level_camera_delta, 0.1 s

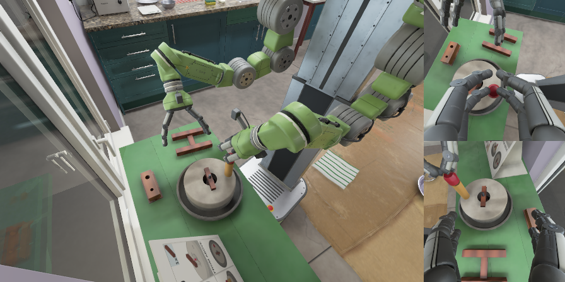R -80 483 431, 23 76 -60, -94 0 -35, 126, tips 19 -74 147, 18 74 146, -18 74 146, -18 -74 146. L 59 457 361, -39 81 44, 75 0 67, 5, tips 18 10 147, 18 -11 147, -18 -15 146, -18 12 147. Base. Camera 672, 1 76 65, 100 -1 0

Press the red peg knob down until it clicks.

R500500500t500500500i500500500m500500500r500500500 L500505500500500500495t500495500i500506500m500504500r500494500 B500500500
